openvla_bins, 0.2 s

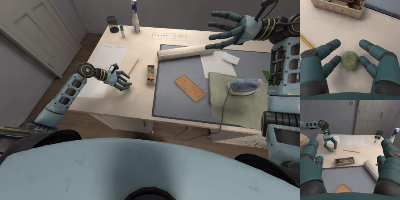R 232 -261 373, -95 -19 26, 27 -90 34, 112, tips 19 -66 131, 19 66 131, -19 66 131, -19 -66 131. L -138 -107 607, 69 12 72, 30 85 -43, 33, tips 19 24 131, 19 -25 131, -19 -26 131, -19 26 131. Camera 534, 0 -46 -89

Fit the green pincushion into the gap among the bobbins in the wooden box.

128 128 128 128 128 128 255 128 128 128 128 128 128 128 128 128 128 128 128 128 127 126 128 128 128 53 128 127 128 128 128 128 128 128 128 128 128 128
